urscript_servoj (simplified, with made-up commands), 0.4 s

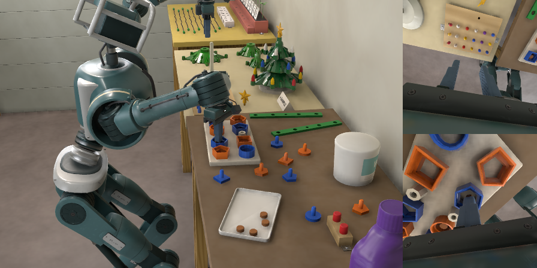R joints 117 22 -110 113 -70 73 -57, 368 -46 51, 0 0 -100, -65 -76 0, 0. L joints -9 125 27 84 124 -107 10, 379 443 283, -1 0 -100, 0 -100 0, 40. Torso joints 259. Base. Camera 181 -1631 862, 7 89 -45, 100 -9 -1
right: servoj([2.0461, 0.3902, -1.9270, 1.9724, -1.2139, 1.2665, -0.9914])
right: rq_move(255)
left: servoj([-0.1603, 2.1862, 0.4673, 1.4624, 2.1711, -1.8621, 0.1791])
left: rq_move(162)
set_torso([0.259])
set_base([0.000, 0.000, 0.0000])

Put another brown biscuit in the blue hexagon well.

right: servoj([2.0358, 0.3739, -1.9252, 1.9394, -1.2139, 1.2705, -1.0057])
right: rq_move(254)
